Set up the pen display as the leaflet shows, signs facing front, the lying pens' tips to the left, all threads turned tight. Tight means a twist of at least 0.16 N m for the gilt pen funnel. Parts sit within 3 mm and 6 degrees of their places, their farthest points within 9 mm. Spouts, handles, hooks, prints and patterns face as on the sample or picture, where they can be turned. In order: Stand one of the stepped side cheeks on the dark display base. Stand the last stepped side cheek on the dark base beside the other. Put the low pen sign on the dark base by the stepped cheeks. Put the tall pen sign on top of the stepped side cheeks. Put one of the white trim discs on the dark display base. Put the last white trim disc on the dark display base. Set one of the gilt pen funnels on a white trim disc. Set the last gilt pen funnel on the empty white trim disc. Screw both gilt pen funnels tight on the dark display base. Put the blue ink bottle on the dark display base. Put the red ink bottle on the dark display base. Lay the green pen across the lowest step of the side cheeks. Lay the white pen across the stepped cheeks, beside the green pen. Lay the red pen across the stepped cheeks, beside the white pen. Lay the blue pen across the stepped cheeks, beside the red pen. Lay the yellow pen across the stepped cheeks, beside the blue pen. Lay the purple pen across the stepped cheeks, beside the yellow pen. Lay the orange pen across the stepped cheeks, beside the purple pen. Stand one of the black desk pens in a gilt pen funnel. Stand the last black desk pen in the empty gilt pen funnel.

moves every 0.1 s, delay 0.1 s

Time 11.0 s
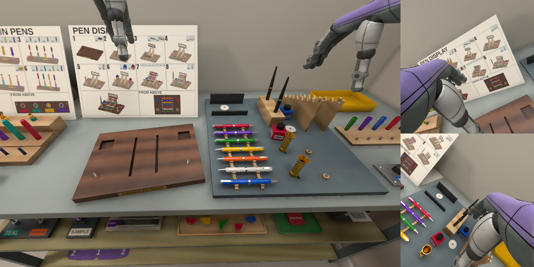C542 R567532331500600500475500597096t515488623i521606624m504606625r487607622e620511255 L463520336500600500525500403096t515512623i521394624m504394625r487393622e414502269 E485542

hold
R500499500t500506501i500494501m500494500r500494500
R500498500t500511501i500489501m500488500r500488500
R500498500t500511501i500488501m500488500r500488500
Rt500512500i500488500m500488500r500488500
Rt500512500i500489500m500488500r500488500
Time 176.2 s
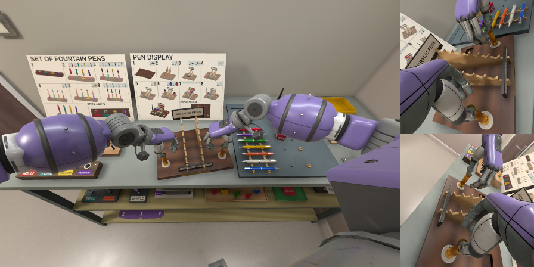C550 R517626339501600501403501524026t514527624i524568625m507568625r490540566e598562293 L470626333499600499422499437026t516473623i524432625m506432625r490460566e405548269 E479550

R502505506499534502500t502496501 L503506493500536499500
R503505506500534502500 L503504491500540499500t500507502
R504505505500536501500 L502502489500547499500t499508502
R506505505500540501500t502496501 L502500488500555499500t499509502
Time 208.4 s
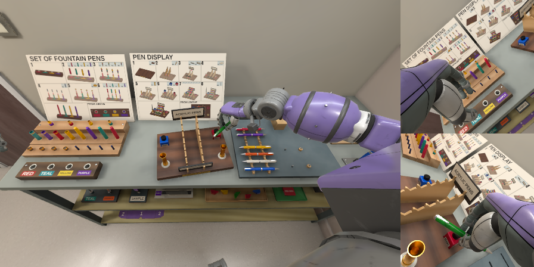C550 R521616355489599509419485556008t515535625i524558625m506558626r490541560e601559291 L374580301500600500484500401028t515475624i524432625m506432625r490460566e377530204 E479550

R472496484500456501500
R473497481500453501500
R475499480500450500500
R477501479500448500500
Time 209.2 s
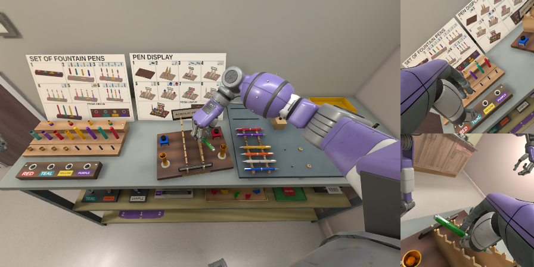C550 R501615339488599489432484428008t515535625i524558625m506558626r490541560e565565312 L374580301500600500484500401028t515475624i524432625m506432625r490460566e377530204 E479550

R487512481500449498500
R488518482500451498500e446493509
R490523484500456499500e452490506
R495522491501472499500e467494502
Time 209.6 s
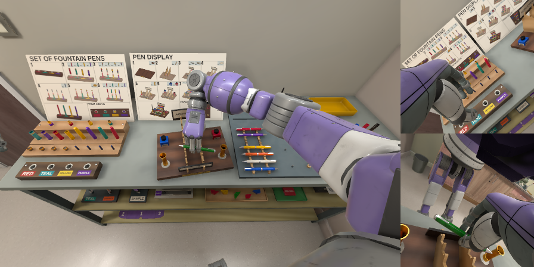C550 R496621331499599484497484401008t515535625i524558625m506558626r490541560e543562316 L375580301500600500484500401028t515475624i524432625m506432625r490460566e377530204 E479550

R498517496501487500500t500508497i500497499r500501499e482500498
R500511498500496500500e492503498
hold
hold
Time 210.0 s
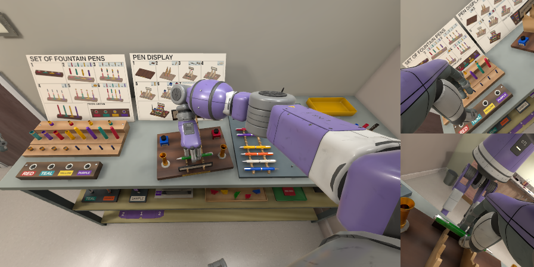C550 R495627329502599484515484403008t515535624i524558625m506558626r490542559e538562316 L374580301500600500484500401028t515475624i524432625m506432625r490460566e377530204 E479550

hold
R499504501500500501500
R499508501500500502500
R499509500500500502500
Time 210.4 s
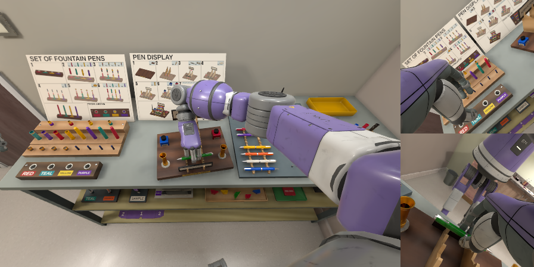C550 R495628329501599484515484402008t515535624i524558625m506558626r490542559e538563316 L374580301500600500484500401028t515475624i524432625m506432625r490460566e377530204 E479550

R499507500
R499506500500500501500
R500505500
R500503500
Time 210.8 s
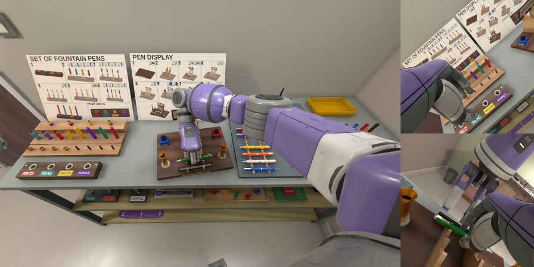C550 R495631329499599484516485402008t515535624i524558625m506558626r490542559e537564315 L374580301500600500484500401028t515475624i524432625m506432625r490460566e377530204 E479550

hold
hold
hold
Rt500504499i500499500m500498499
Rt500501500i500499500m500499500
